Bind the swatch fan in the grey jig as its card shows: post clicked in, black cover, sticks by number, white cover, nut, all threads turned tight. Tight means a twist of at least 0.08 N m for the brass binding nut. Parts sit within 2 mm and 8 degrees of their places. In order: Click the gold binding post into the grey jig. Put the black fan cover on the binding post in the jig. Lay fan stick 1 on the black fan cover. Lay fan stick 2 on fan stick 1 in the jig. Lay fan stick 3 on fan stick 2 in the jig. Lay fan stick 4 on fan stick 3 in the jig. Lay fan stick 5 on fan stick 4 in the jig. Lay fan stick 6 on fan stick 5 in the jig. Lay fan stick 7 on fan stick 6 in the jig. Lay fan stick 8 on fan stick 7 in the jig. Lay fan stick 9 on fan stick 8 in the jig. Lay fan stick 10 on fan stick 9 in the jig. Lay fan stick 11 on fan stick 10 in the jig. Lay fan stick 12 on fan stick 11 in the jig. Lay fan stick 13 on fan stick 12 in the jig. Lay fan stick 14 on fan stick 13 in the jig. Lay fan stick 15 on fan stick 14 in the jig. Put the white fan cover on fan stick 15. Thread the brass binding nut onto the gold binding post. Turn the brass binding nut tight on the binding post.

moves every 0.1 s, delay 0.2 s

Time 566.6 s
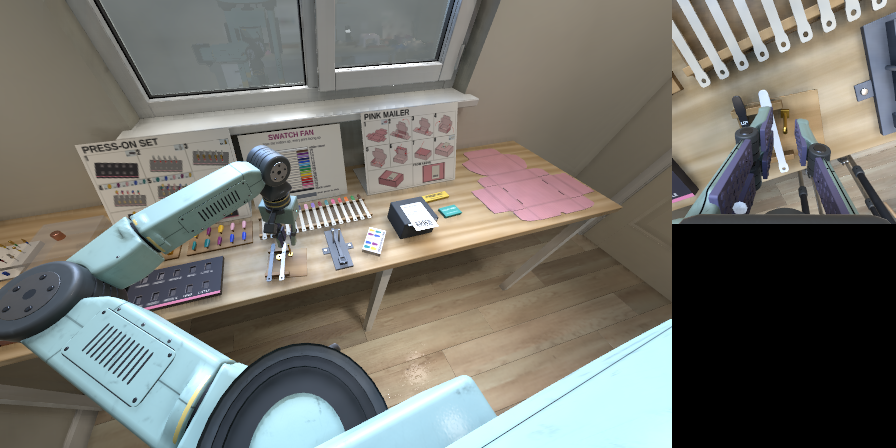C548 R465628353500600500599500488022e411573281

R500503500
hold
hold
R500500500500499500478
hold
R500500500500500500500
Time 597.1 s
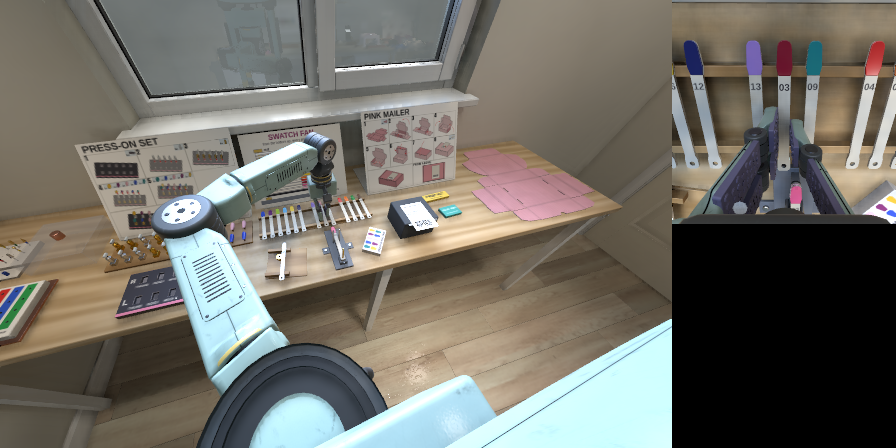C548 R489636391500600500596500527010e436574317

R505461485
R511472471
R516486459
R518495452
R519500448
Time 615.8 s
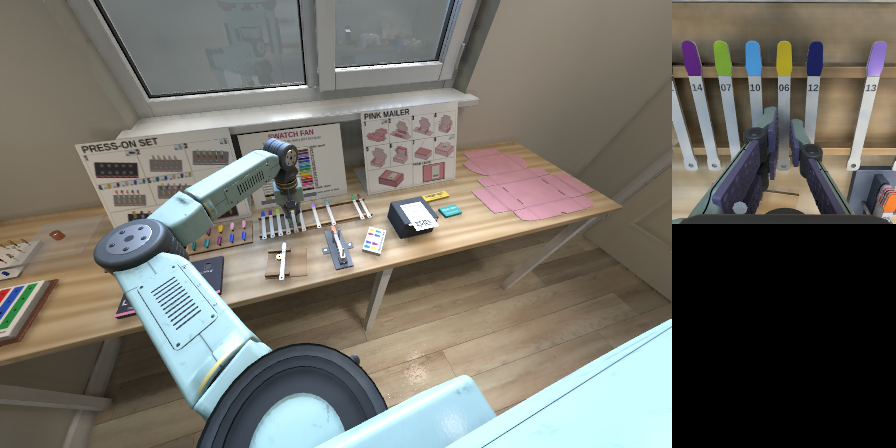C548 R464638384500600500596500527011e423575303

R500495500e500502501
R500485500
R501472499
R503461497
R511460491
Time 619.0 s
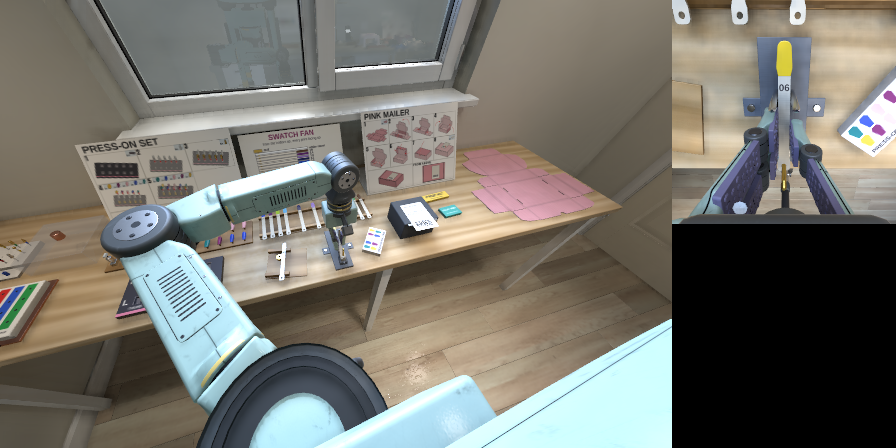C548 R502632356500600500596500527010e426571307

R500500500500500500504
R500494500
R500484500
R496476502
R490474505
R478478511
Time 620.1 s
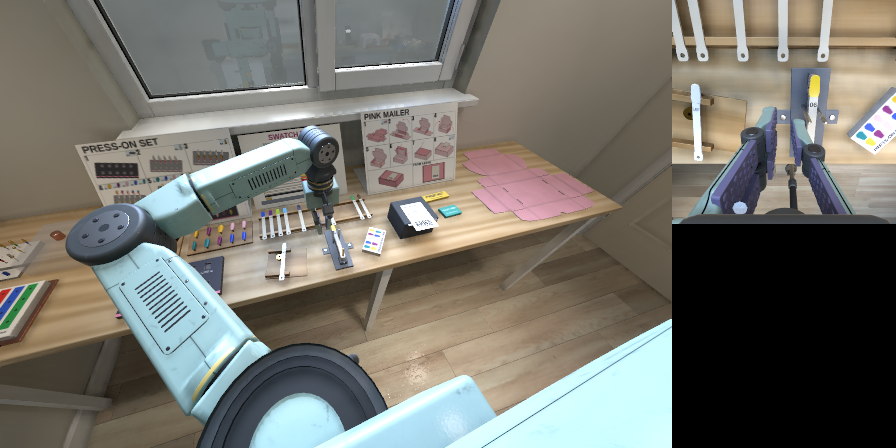C548 R488620363500600500596500527014e422566301

R450503524
R449507524
R456515521
R466525517
R480530511
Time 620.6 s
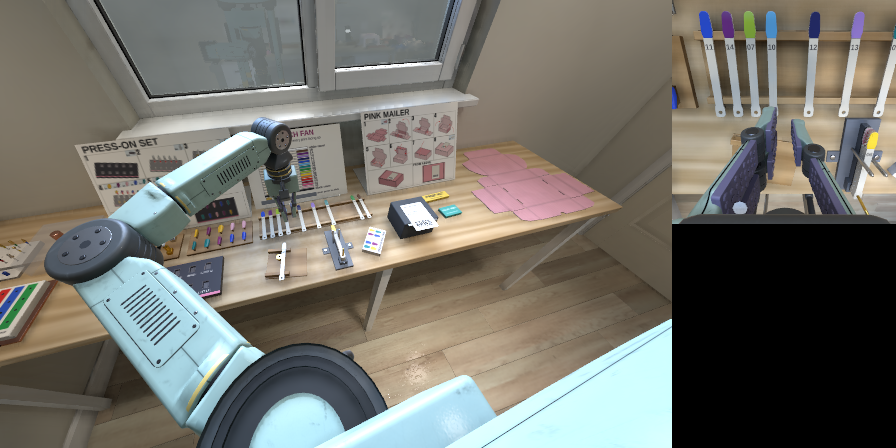C548 R461621375501600500596499527014e419568296

R493526505
R500517501
R501508500
hold
hold
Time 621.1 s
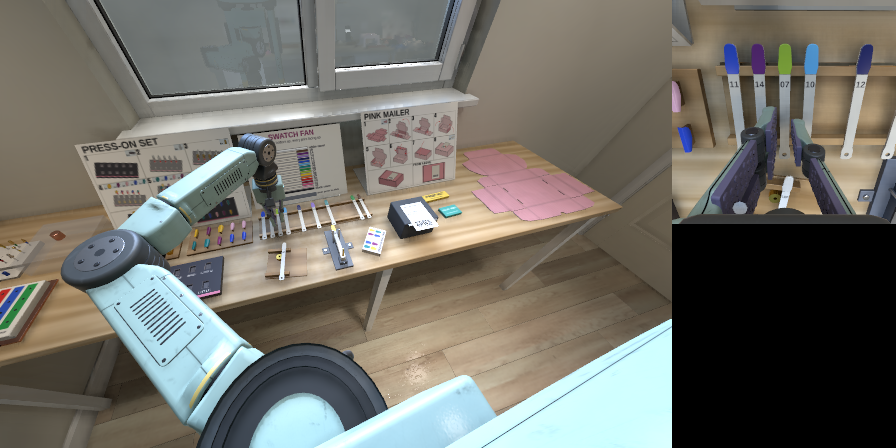C548 R451634380500600500596500527014e418575296

hold
R500504500
R500508499
R500510499
R500508500
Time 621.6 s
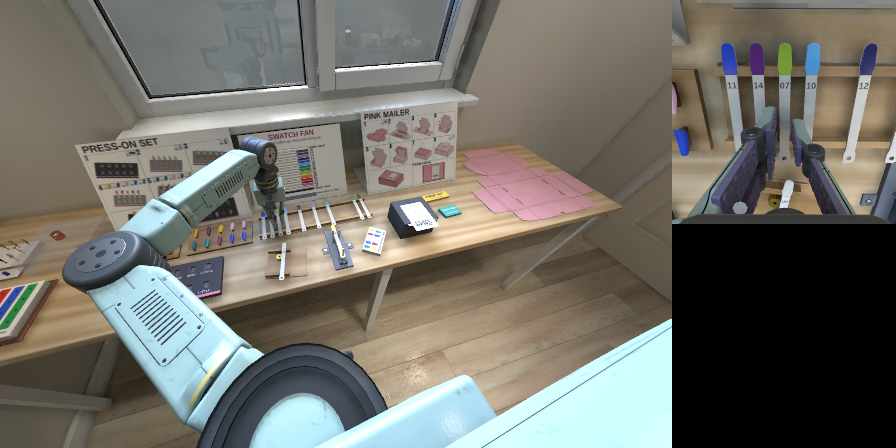C548 R451635380500600500596500527014e418575296

R500505500
hold
R500500500
hold
R500500500500500500492
hold
R500500500
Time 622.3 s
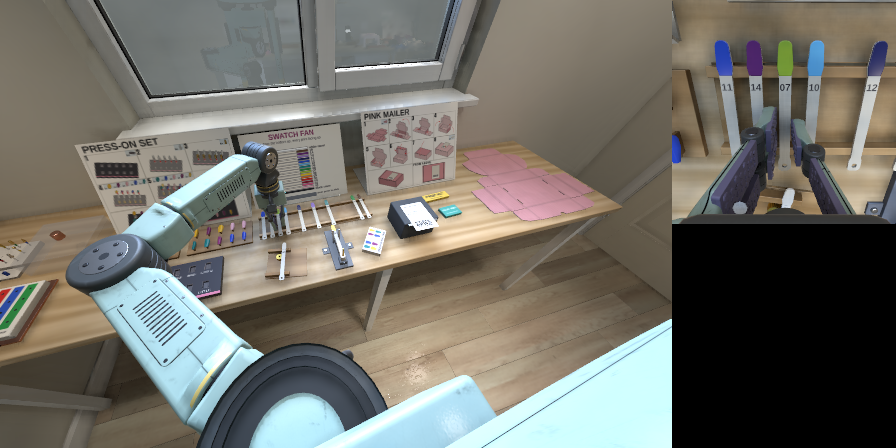C548 R451638380500600500596500527014e418577296

hold
hold
hold
R500498500
R500490500
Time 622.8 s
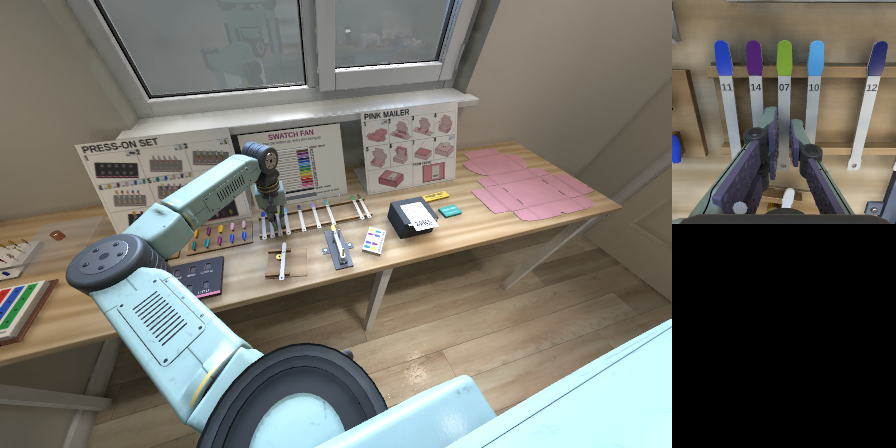C548 R451638380500600500596500527010e418577296

R501480500
R502467499
R506460497
R517465492
R530476486
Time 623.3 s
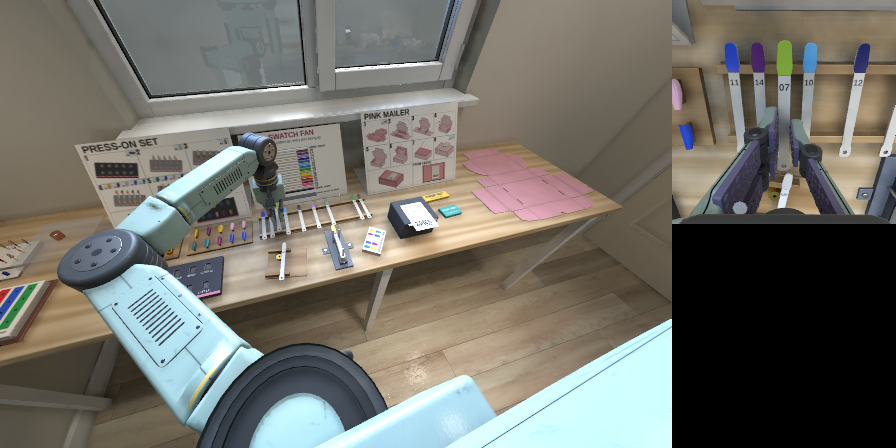C548 R451630380500600500596500527010e418572296

R540489481
R546496478e503501505
R549500477e505502508
R550501477
R549501476
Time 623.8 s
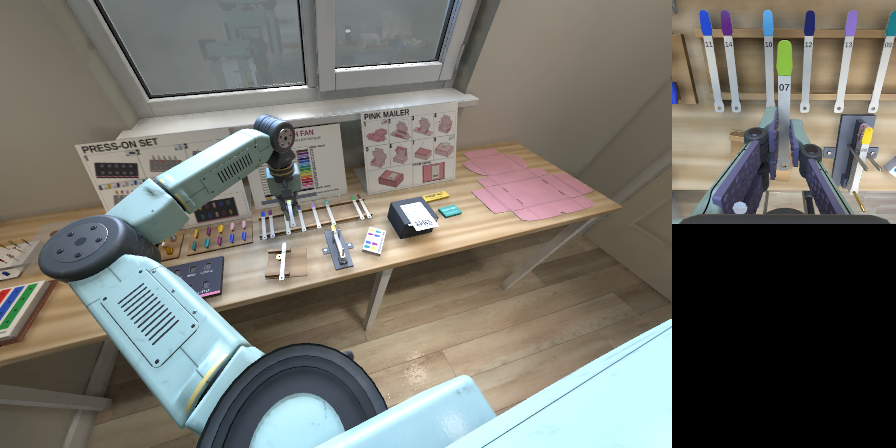C548 R470619371500600501596500527010e420567297

R547500477
R546502478
R542505481
R529509486
R516511492
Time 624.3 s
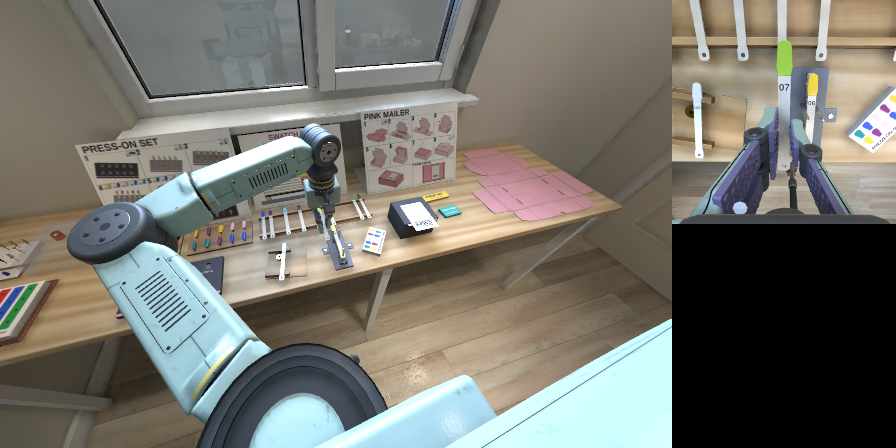C548 R496619359500600501596500527010e425565305

R506507497
hold
R500500500
hold
hold
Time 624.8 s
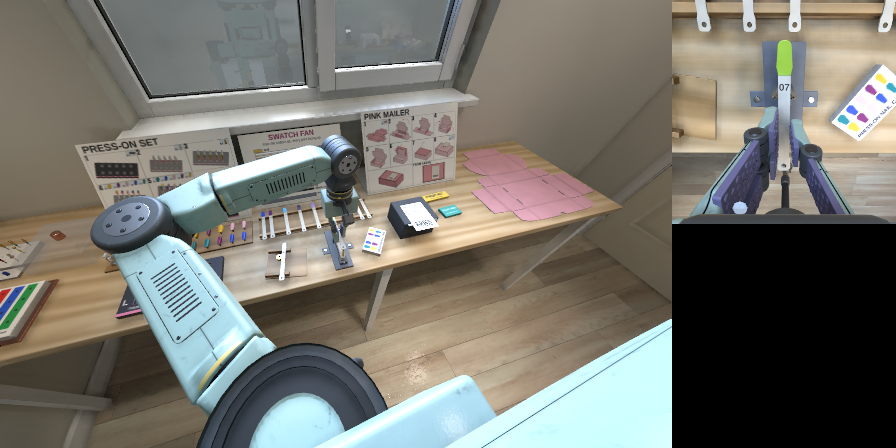C548 R502623356500600500596500527010e427567306

R500502500
R500503500
R500506500
R500508500
R500513499
R500516499
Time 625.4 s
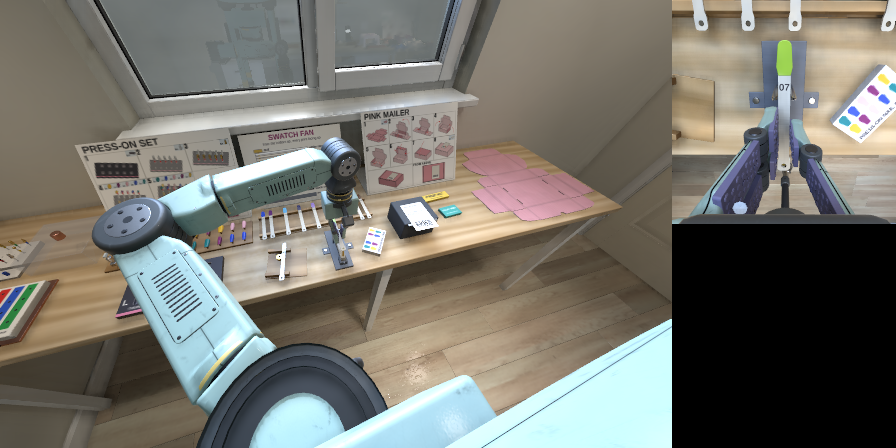C548 R502625356500600500596500527010e427567306

R500515500
R500511500
R500505500
R500502500500499500500
hold
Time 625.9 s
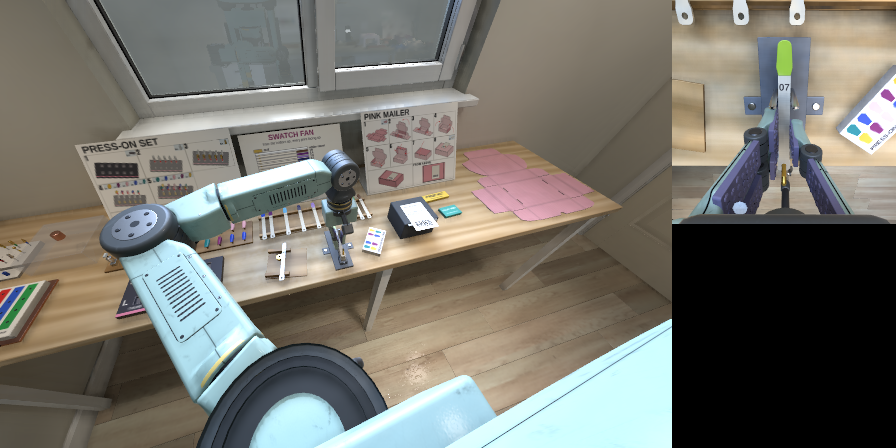C548 R502631356500600500596500527010e426571307

hold
R500500500500500500510
R500500500500500500504
R500498500
R500491500
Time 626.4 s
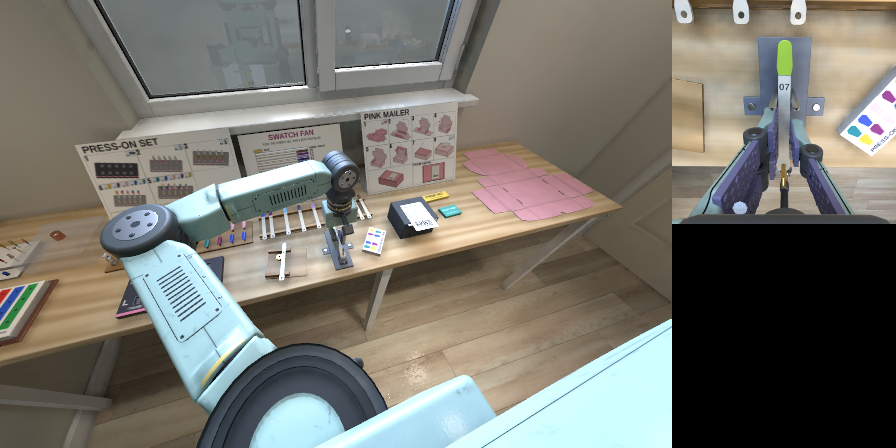C548 R502632356500600500596500528014e426571307

R500483501
R502477504
R504476511
R509482524
R515491536
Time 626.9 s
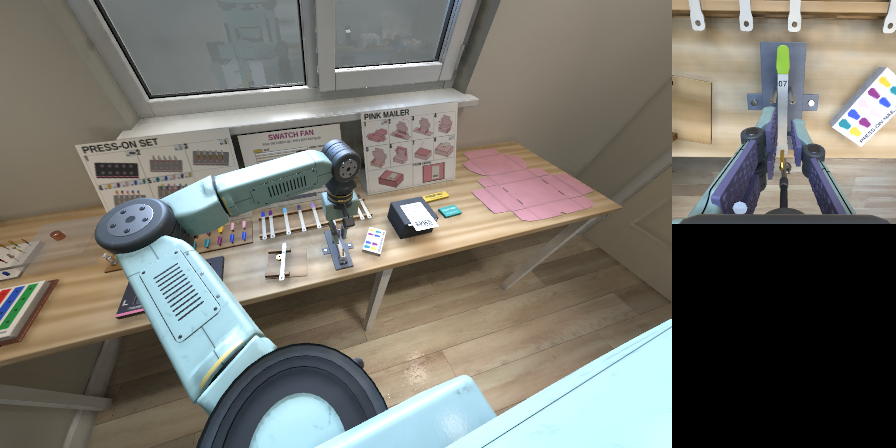C548 R503623358500600500596500528014e428566308

R519497543
R519499545
R519500546
R519502547
R519507546
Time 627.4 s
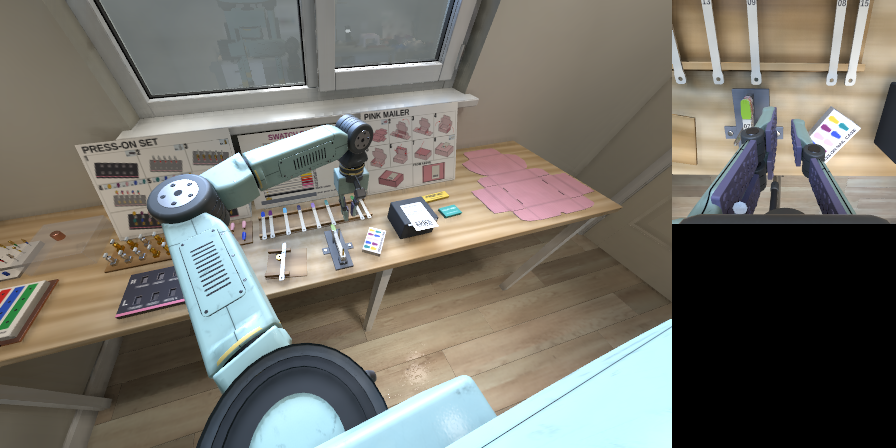C548 R511620378500600499596500528014e440565319

R517513543
R513523532
R508529520
R503527510
R501520504
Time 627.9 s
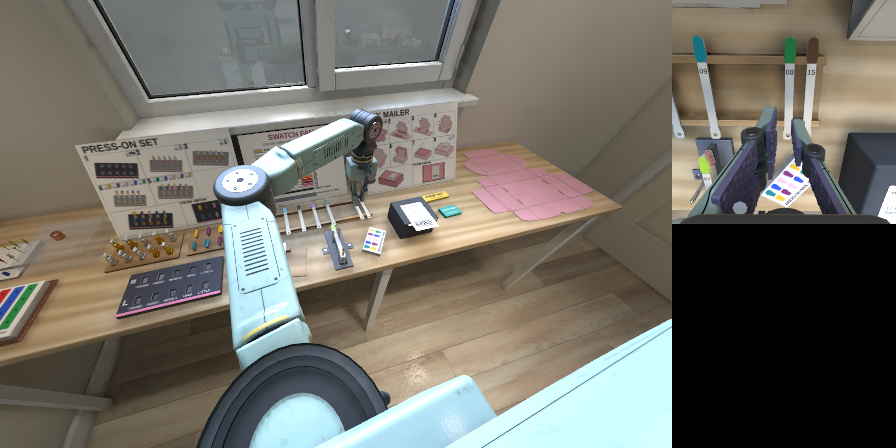C548 R519627398500600499596500528014e459568330

R500511500
hold
hold
hold
R500504500
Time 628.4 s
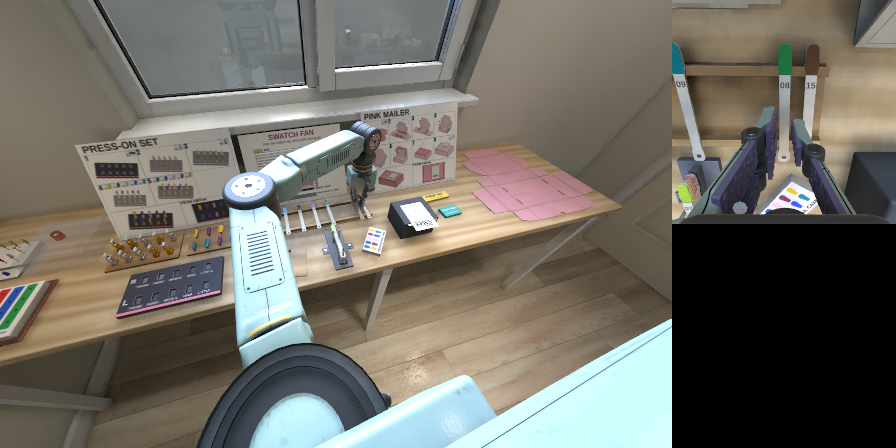C548 R520634400500600500596500528014e461573331

R500508499
R500510499
R500509500
hold
R500502500
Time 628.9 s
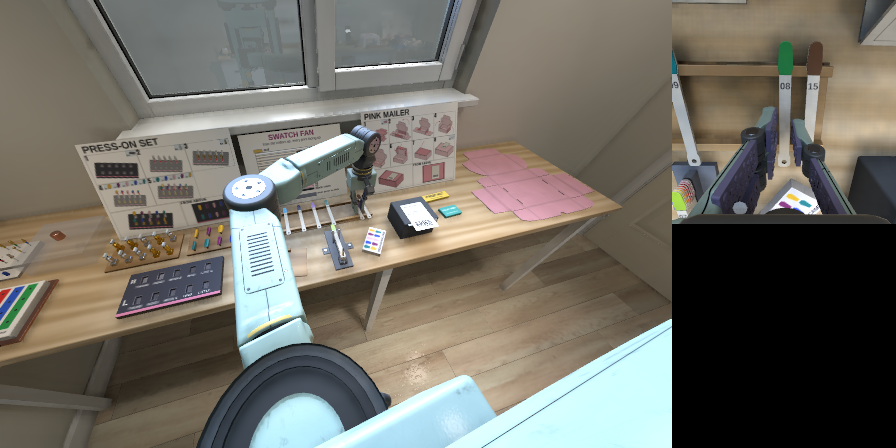C548 R520637400500600500596500528014e460574331

hold
hold
R500500500500500500492
hold
hold
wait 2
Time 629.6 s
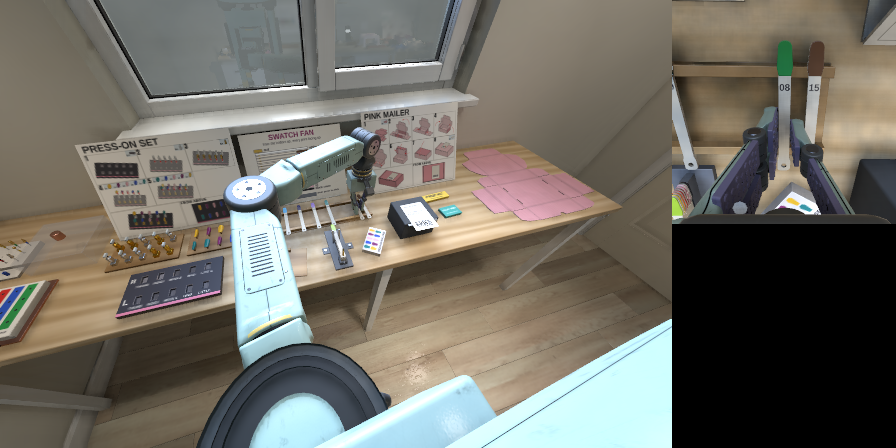C548 R520638400500600500596500528011e460574331

hold
R500495500
R500485500
R499472499
R498461496
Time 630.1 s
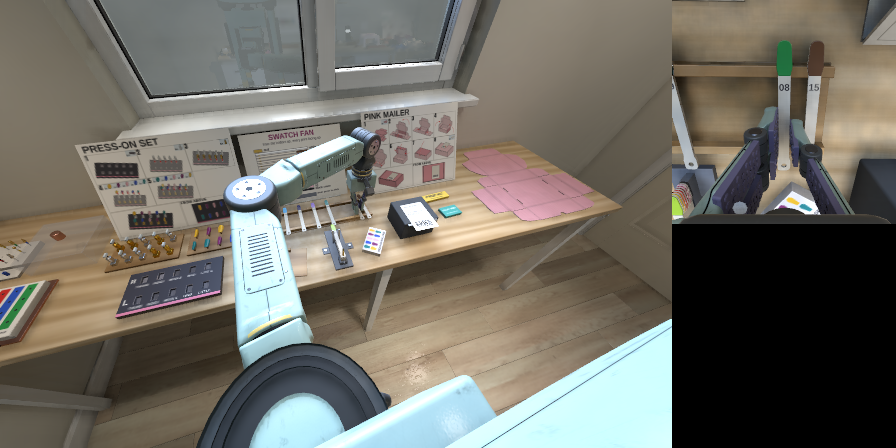C548 R520637400500600500596500528010e460574331

R494461487
R489471474
R484483461e466493482
R481494454e461501478
R479500450
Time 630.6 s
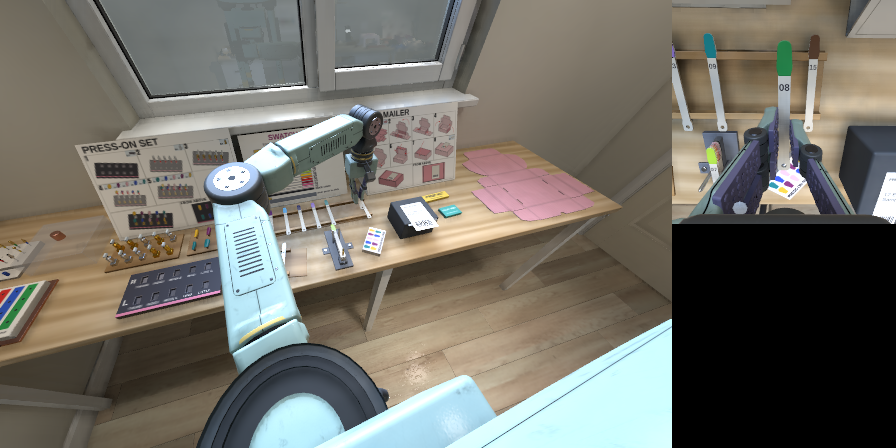C548 R516620392500600501596500528010e451565326

R478501447
R479502450
R480504452
R485507462
R491511475
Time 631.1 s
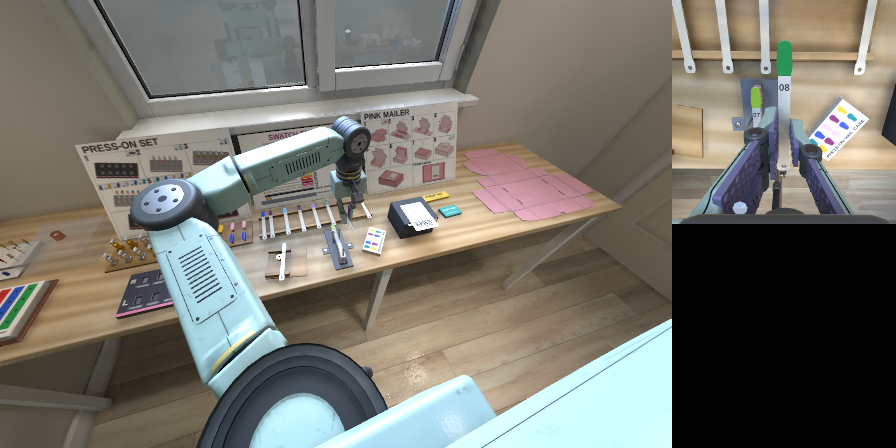C548 R506619365500600501596499528010e431565311

R495511488
hold
R500501499
hold
hold
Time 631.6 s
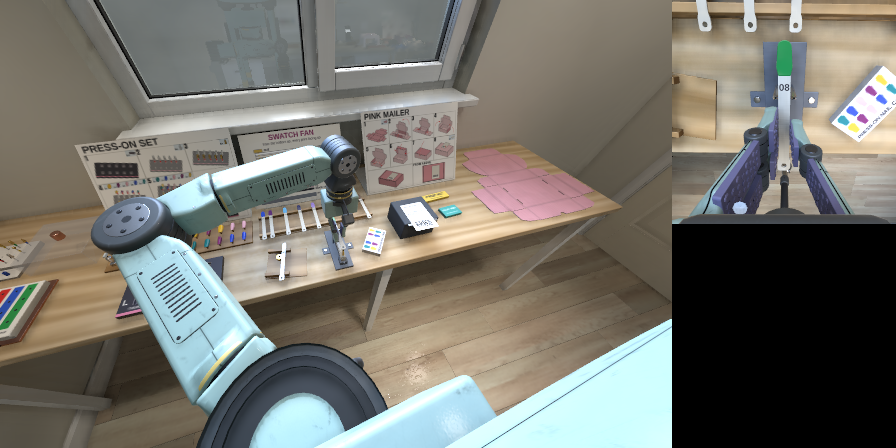C548 R502623356500600500596500528010e427567306

R500502500
R500504500
R500509500
R500514500
R500517500
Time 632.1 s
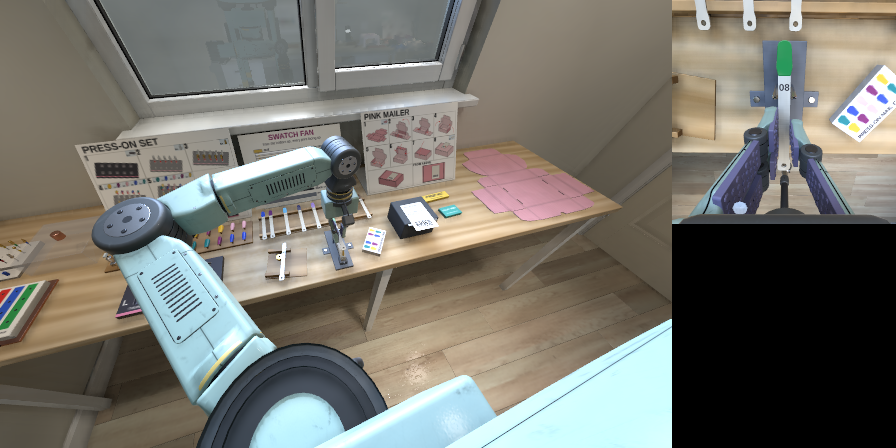C548 R502624356500600500596500528010e427567307

R500517500
R500510500
R500504499
hold
hold
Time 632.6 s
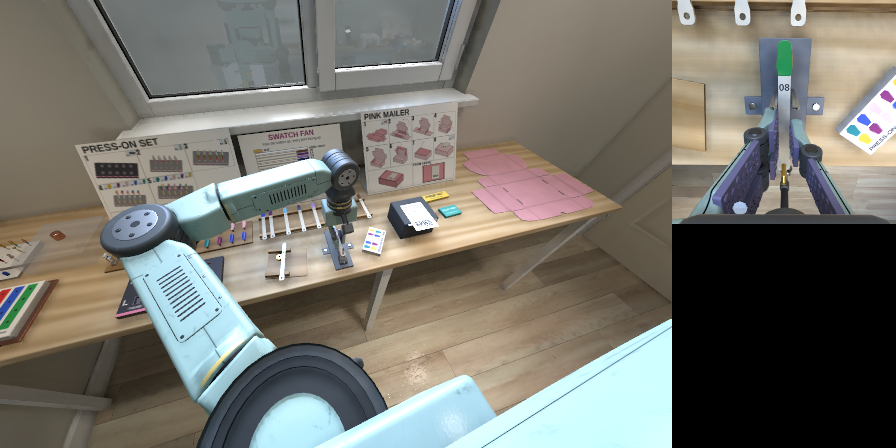C548 R502631356500600500596500528010e426571307

R500500500500500500510
R500500500500500500504
R500498500
R500491500
R500483501
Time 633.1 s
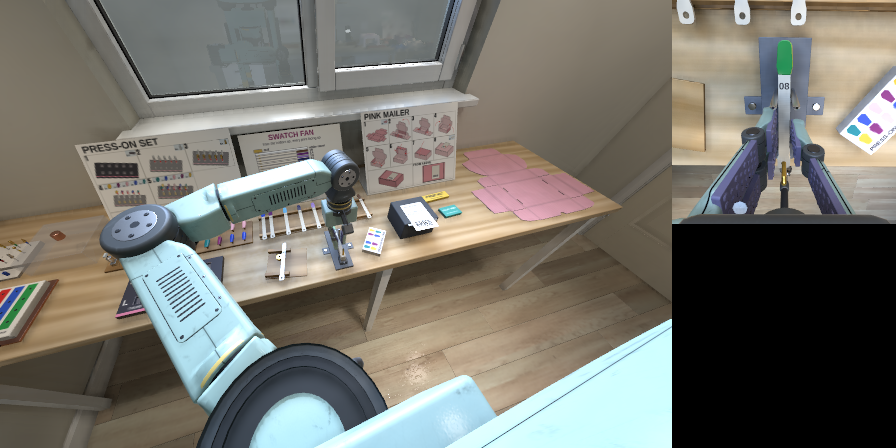C548 R502631356500600500596500528014e426571307

R499478506
R497477514
R495484527
R493492539
R491498547
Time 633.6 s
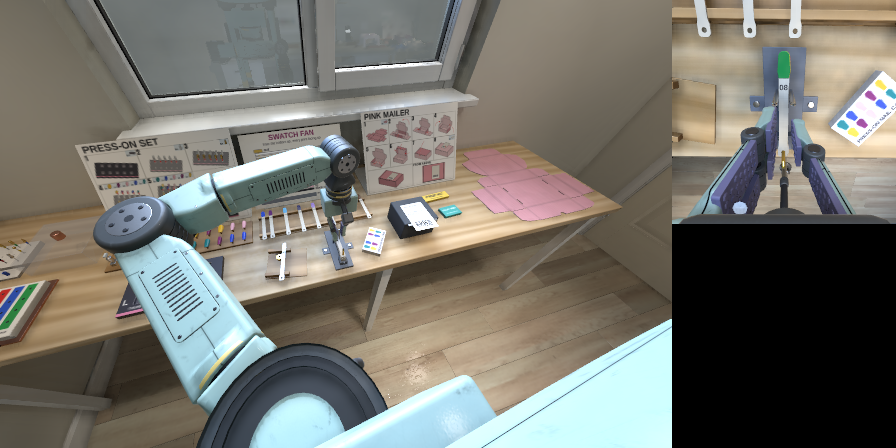C548 R501621360500600500596500528014e428566308

R490501550
R491506549
R491513545
R494523534
R496529521
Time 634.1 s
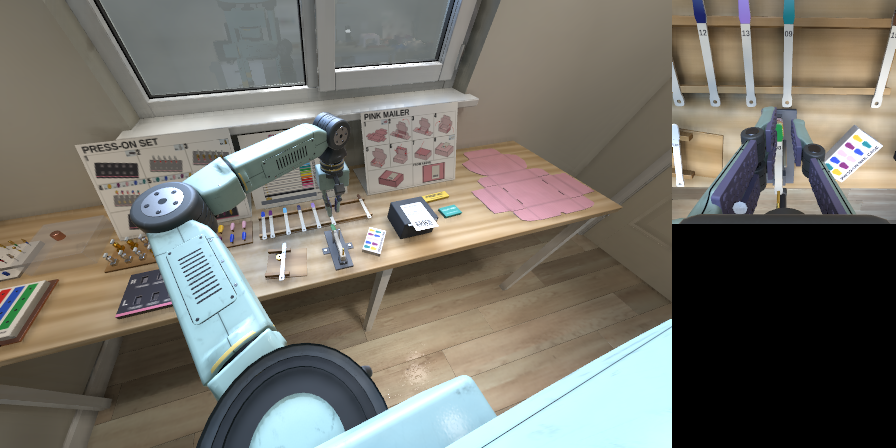C548 R497621382500600499596500528014e436566316

R498526510
R499520503
R500511500
hold
hold
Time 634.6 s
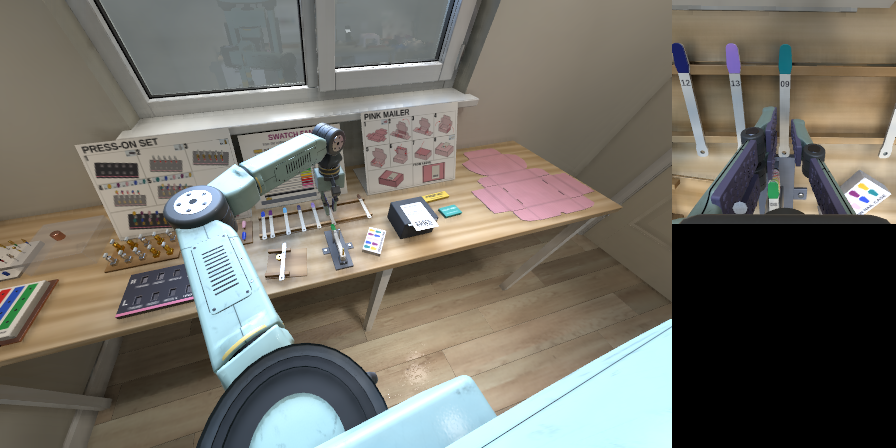C548 R495633393500600499596500528014e441572320

hold
R500505500
R500509500500501500500
R500510500
R500508500
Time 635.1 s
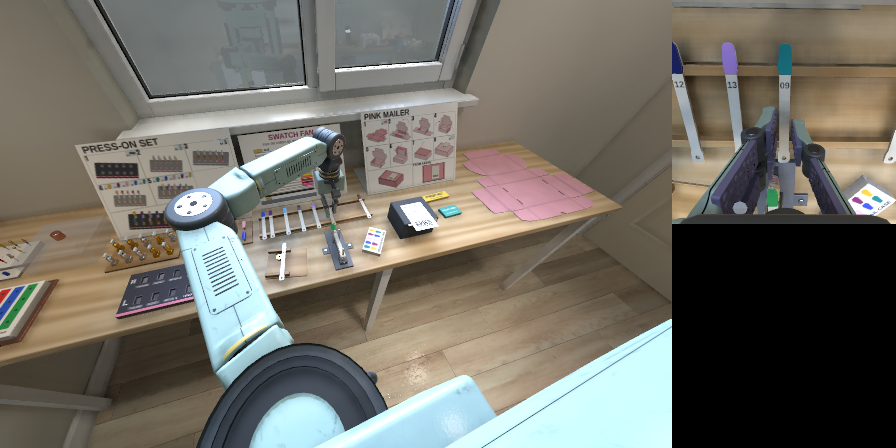C548 R495636393500600500596500527014e441574320

R500505500
hold
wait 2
R500499500500500500492
hold
hold
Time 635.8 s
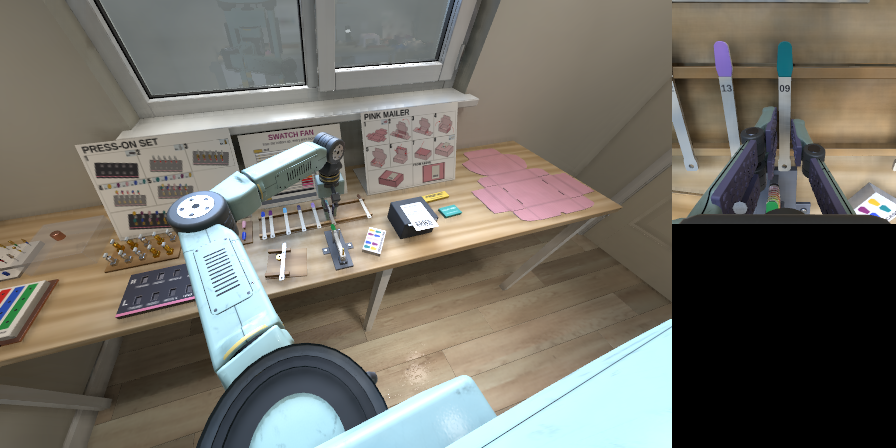C548 R495638393500600500596500527014e441575320

hold
hold
hold
R500495500
R500485500
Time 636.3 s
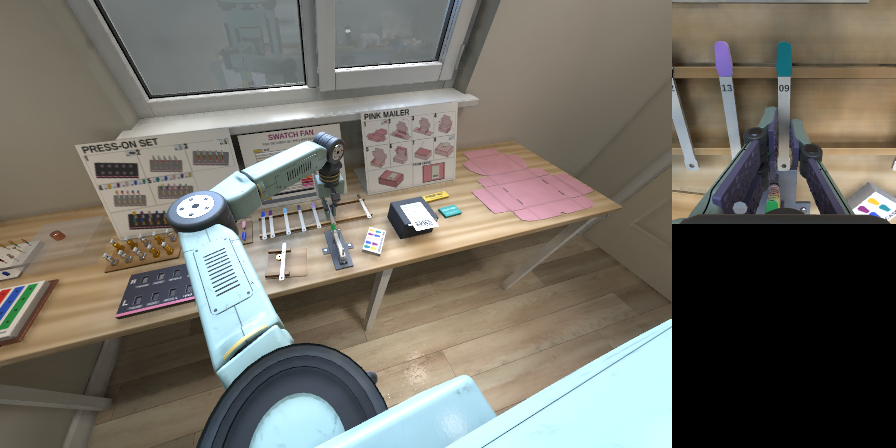C548 R495638393500600500596500527010e441575320

R501471498
R501460495
R503461484
R505473469e486490488
R509485456
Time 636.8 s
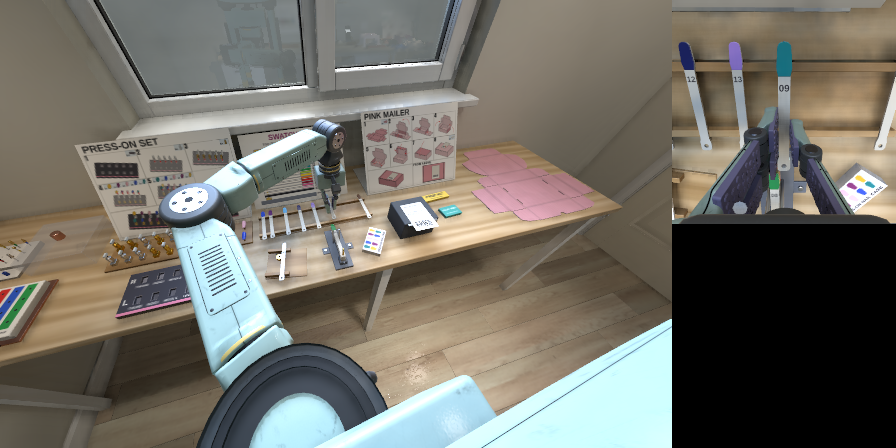C548 R495627392500600500596500527010e440569319

R510494448
R510500446
R510503448
R508507458
R506512472
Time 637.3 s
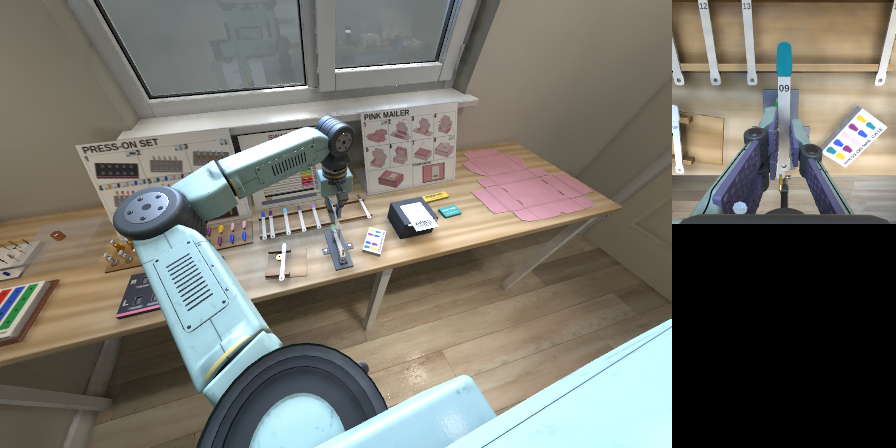C548 R499619369500600501596500527010e431566311

R503512486
R501506495
hold
hold
hold
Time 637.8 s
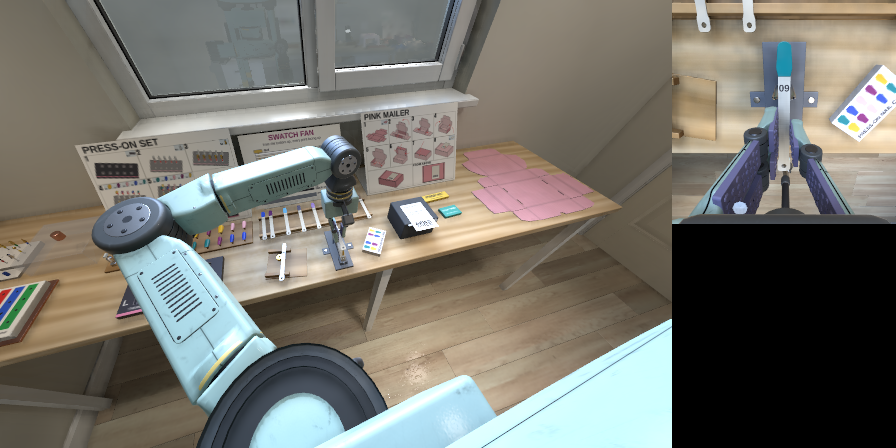C548 R502623356500600500596500527010e427567306

R500502500
R500504500
R500509500
R500513500
R500516500
R500515500
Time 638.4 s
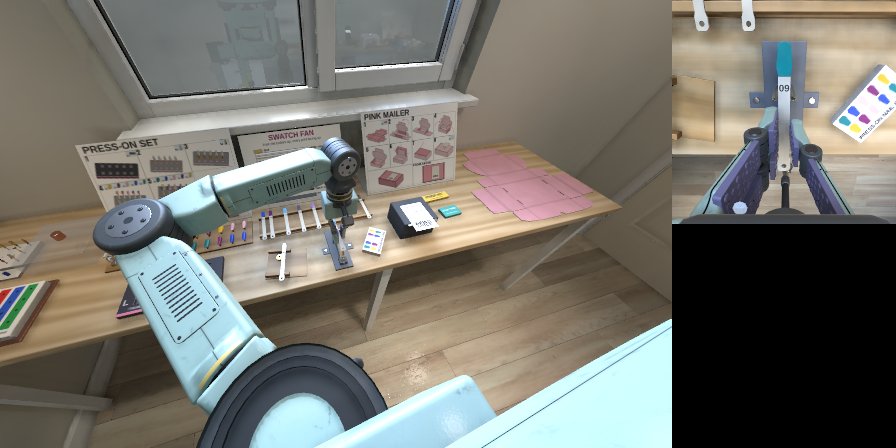C548 R502626356500600500596500527010e426569307

R500509500
hold
hold
R500500500500500500510
R500500500500500500504
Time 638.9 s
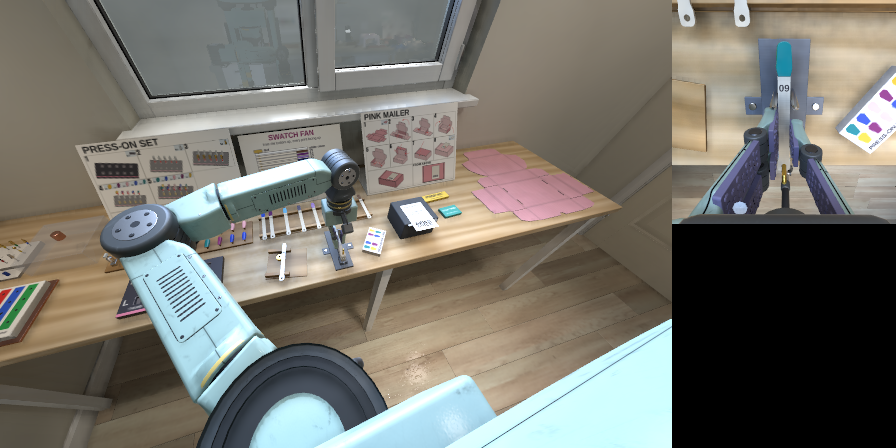C548 R502631356500600500596500527010e426571307

R500498500
R500491500
R499483501
R493478504
R484479509
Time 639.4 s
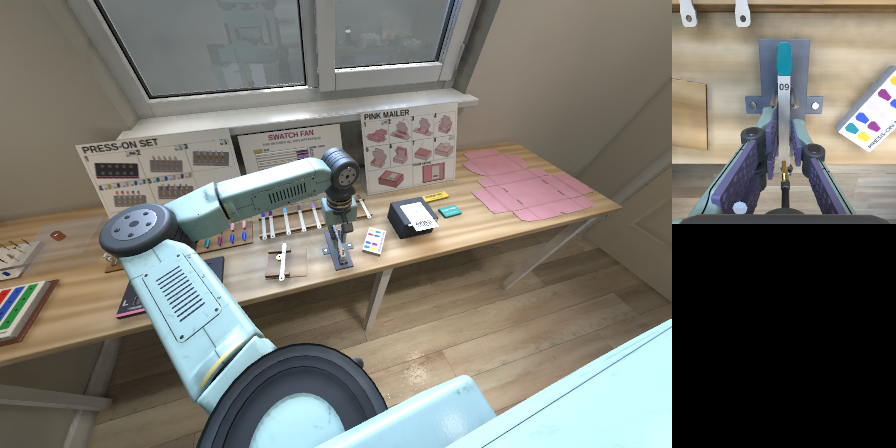C548 R502628356500600500596500527014e426569306

R472486516
R462493523
R456498526
R455500526
R455501526
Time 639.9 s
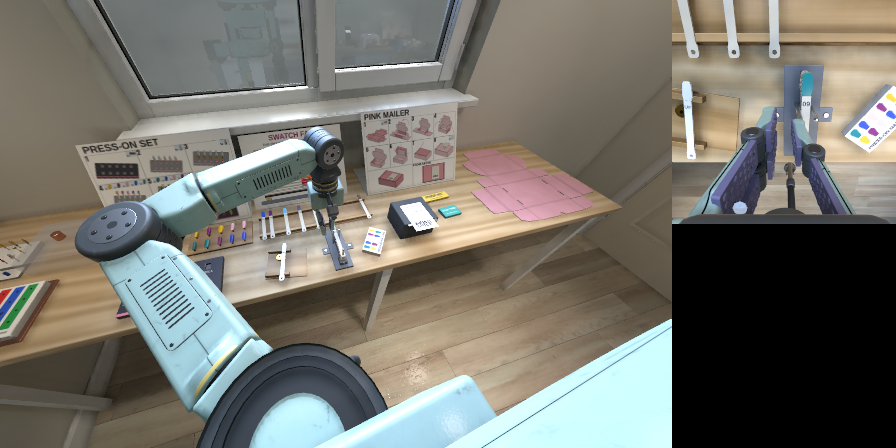C548 R491621363500600500596500527014e424566303

R455501527
R456505526
R458512525
R469522518
R480529512
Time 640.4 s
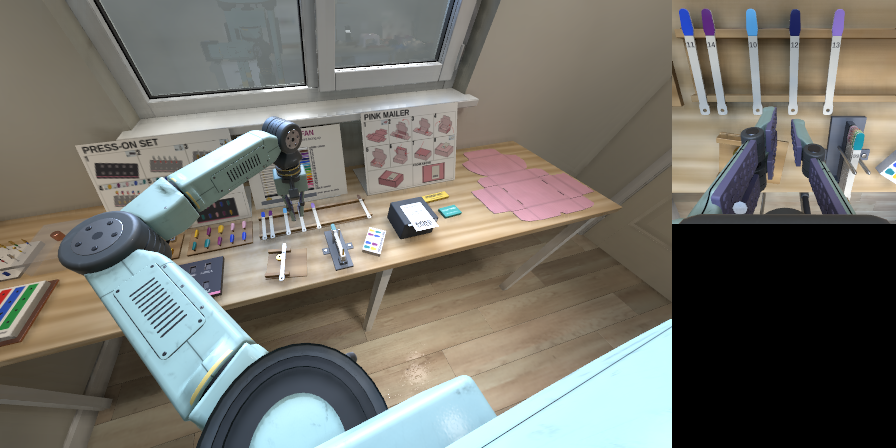C548 R465622378501600499596499527014e421569299

R491527506
R498519502
R500510500
hold
hold
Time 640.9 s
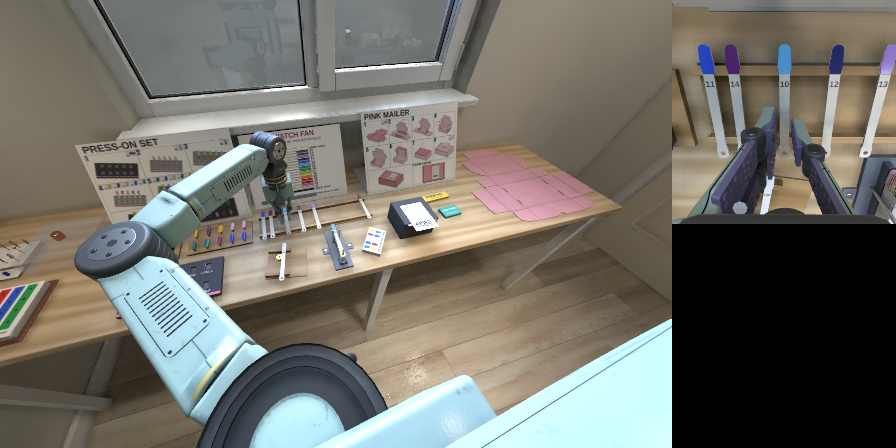C548 R457634382500600500596500527014e421574299

R501500500
hold
hold
R500504500
R501508499
R501510499
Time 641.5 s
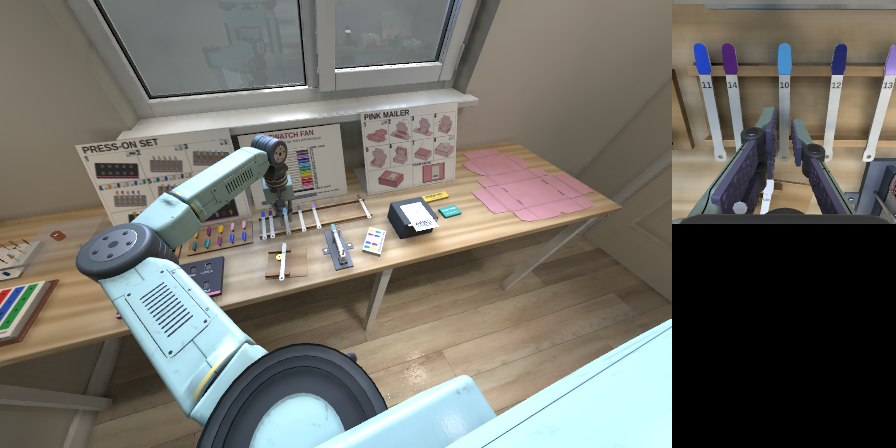C548 R457635382500600500596500527014e421574299

R500509500
hold
R500502500
hold
hold
